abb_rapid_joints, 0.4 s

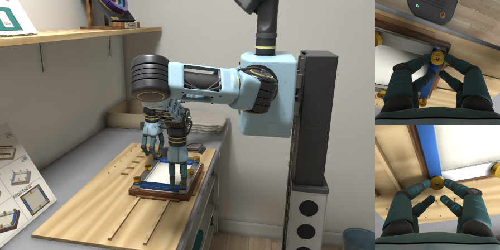R joints 59 34 -72 97 -116 93 159, 469 -123 890, 1 0 -100, 19 98 0, 21, tips 18 -19 131, 19 18 131, -19 13 129, -19 -13 129. L joints 106 34 -129 132 -101 59 -158, 309 115 890, 0 1 -100, -28 96 1, 21, tips 18 18 131, 19 -18 131, -19 -11 129, -19 11 129. Torso joints 737. Base. Camera 56 1143 1403, 20 -94 -29, -98 -21 0
T_ROB_R: MoveAbsJ [59.2,34.2,-71.7,97.1,-115.6,92.5,159.0], vmax, fine, tool0;
T_ROB_R: g_MoveTo 21.2;
T_ROB_R: Set_thumb [18.2,-19.0,131.5];
T_ROB_R: Set_index [18.6,18.4,131.0];
T_ROB_R: Set_middle [-18.6,13.3,129.0];
T_ROB_R: Set_ring [-18.6,-12.7,129.2];
T_ROB_L: MoveAbsJ [105.8,34.4,-129.5,131.7,-101.0,59.3,-157.9], vmax, fine, tool0;
T_ROB_L: g_MoveTo 20.6;
T_ROB_L: Set_thumb [18.5,18.4,130.8];
T_ROB_L: Set_index [18.6,-18.4,131.1];
T_ROB_L: Set_middle [-18.6,-11.0,129.1];
T_ROB_L: Set_ring [-18.6,11.0,129.1];
Set_torso [737.0];
Set_base [0.0,0.0,0.0];

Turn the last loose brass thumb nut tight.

T_ROB_R: MoveAbsJ [59.5,34.1,-72.0,97.0,-115.3,92.4,156.4], vmax, fine, tool0;
T_ROB_R: g_MoveTo 28.6;
T_ROB_R: Set_thumb [18.2,-23.6,131.5];
T_ROB_R: Set_index [18.6,23.0,131.2];
T_ROB_R: Set_middle [-18.6,17.4,129.1];
T_ROB_R: Set_ring [-18.6,-17.0,129.2];
T_ROB_L: MoveAbsJ [106.6,34.3,-130.1,131.9,-100.6,58.7,-155.5], vmax, fine, tool0;
T_ROB_L: g_MoveTo 29.1;
T_ROB_L: Set_thumb [18.5,23.9,130.8];
T_ROB_L: Set_index [18.6,-23.3,131.3];
T_ROB_L: Set_middle [-18.6,-18.1,130.3];
T_ROB_L: Set_ring [-18.6,18.1,130.3];
Set_torso [736.2];
Set_base [0.0,-0.1,0.0];
